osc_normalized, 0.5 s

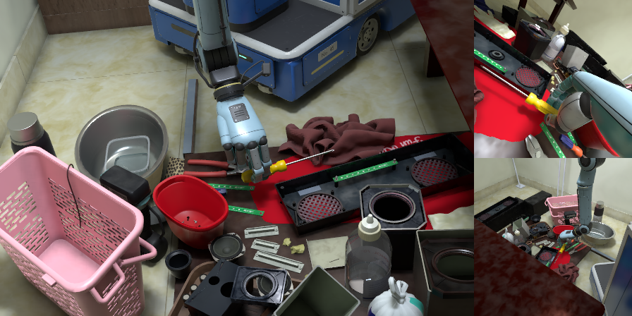R 618 407 82, 5 10 -99, 47 88 11, 16, tips 17 39 148, 28 73 149, 8 73 149, -12 52 66, -26 49 61. Camera 1322 1164 1002, -50 -58 -65, -70 71 -10

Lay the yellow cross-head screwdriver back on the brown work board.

[0.004, 0.002, -0.162, 0.000, 0.000, 0.000, 0.97, 0.005, 0.001, -0.007, 0.000, 0.000, 0.000, 0.000, 0.000, 0.000, 0.000, 0.000, 0.000, 0.000, 0.000, 0.000]
